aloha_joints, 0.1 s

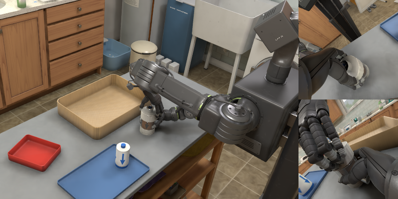R joints 31 33 -68 90 74 1 49, 503 25 847, 0 96 -28, 100 0 0, 57, tips 13 6 104, 18 75 105, 3 76 105, -10 76 102, -23 74 92. L joints 95 4 -126 60 140 -79 -127, 506 24 903, 13 4 -99, 96 24 14, 65, tips 13 -3 105, 18 -80 105, 3 -81 105, -11 -76 102, -24 -77 91. Torso joints 741. Base. Camera -212 1010 1800, 49 -67 -56, -76 -64 11
[1.666, 0.072, -2.196, 1.044, 2.451, -1.377, -2.209, 0.81, 0.013, -0.003, 0.105, 0.018, -0.080, 0.105, 0.003, -0.081, 0.105, -0.011, -0.076, 0.102, -0.024, -0.077, 0.091, 0.546, 0.580, -1.182, 1.570, 1.292, 0.025, 0.848, 0.71, 0.013, 0.006, 0.104, 0.018, 0.075, 0.105, 0.003, 0.076, 0.105, -0.010, 0.076, 0.102, -0.023, 0.074, 0.092, 0.741, 0.000, 0.000, 0.000]

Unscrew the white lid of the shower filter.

[1.666, 0.209, -2.136, 1.198, 2.440, -1.158, -1.788, 0.62, 0.015, -0.041, 0.098, 0.017, -0.052, 0.103, 0.003, -0.067, 0.104, -0.010, -0.070, 0.102, -0.023, -0.075, 0.092, 0.543, 0.579, -1.178, 1.570, 1.294, 0.023, 0.848, 0.52, 0.015, 0.042, 0.096, 0.017, 0.056, 0.104, 0.004, 0.065, 0.104, -0.010, 0.070, 0.102, -0.023, 0.072, 0.092, 0.741, 0.000, 0.000, 0.000]
